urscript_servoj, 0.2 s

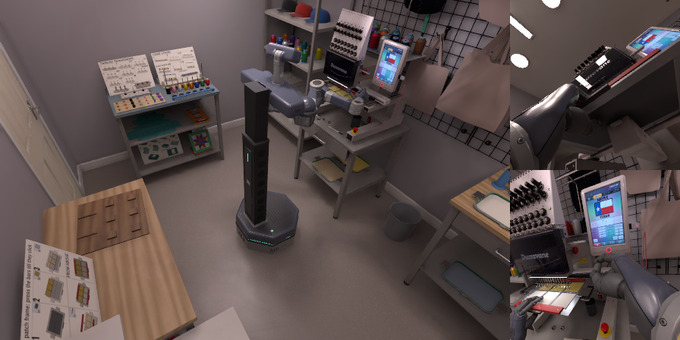R joints -34 99 86 113 -17 -113 -45, 527 -165 370, 36 79 -50, 88 -12 45, 0, tips 33 78 94, 29 110 121, 5 40 64, -10 38 59, -22 38 55. L joints 43 42 -96 75 72 74 -41, 611 146 231, 98 0 18, 18 -2 -98, 3, tips 15 -35 125, 21 -54 126, 4 -53 124, -13 -53 122, -27 -60 109. Torso joints 601. Base. Camera -875 -1301 1203, 38 66 -65, 86 -50 0
servoj([-0.6010, 1.7214, 1.5076, 1.9709, -0.2992, -1.9644, -0.7802]) # right
rq_move(255) # right
set_thumb([0.033, 0.078, 0.094]) # right
set_index([0.029, 0.110, 0.121]) # right
set_middle([0.005, 0.040, 0.064]) # right
set_ring([-0.010, 0.038, 0.059]) # right
set_little([-0.022, 0.038, 0.055]) # right
servoj([0.7473, 0.7316, -1.6814, 1.3013, 1.2547, 1.2853, -0.7143]) # left
rq_move(248) # left
set_thumb([0.015, -0.035, 0.125]) # left
set_index([0.021, -0.054, 0.126]) # left
set_middle([0.004, -0.053, 0.124]) # left
set_ring([-0.013, -0.053, 0.122]) # left
set_little([-0.027, -0.060, 0.109]) # left
set_torso([0.601])
set_base([0.000, 0.000, 0.0000])

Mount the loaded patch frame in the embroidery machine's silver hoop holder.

servoj([-0.6007, 1.7210, 1.5081, 1.9695, -0.2991, -1.9633, -0.7800]) # right
set_thumb([0.032, 0.079, 0.095]) # right
servoj([0.7400, 0.7314, -1.6776, 1.2924, 1.2537, 1.2920, -0.7092]) # left
rq_move(235) # left
set_thumb([0.015, -0.032, 0.125]) # left
set_index([0.022, -0.057, 0.126]) # left
set_middle([0.004, -0.057, 0.124]) # left
set_ring([-0.013, -0.057, 0.122]) # left
set_little([-0.027, -0.063, 0.109]) # left
set_base([0.000, 0.000, 0.0001])
